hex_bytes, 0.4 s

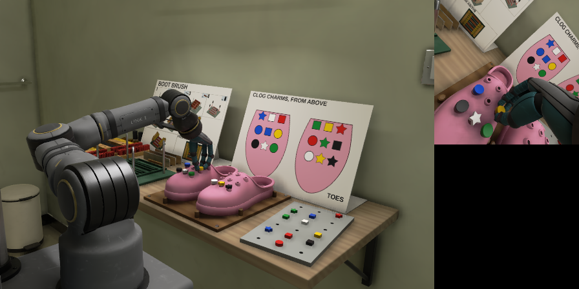R -39 331 1076, 0 100 0, 69 0 73, 11, tips 12 26 105, 20 49 106, 5 50 105. Base. Camera 420, 1 24 97, 100 -3 0

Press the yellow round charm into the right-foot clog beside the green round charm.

800800800800800800E047EE7708238108528287F5831810800800800
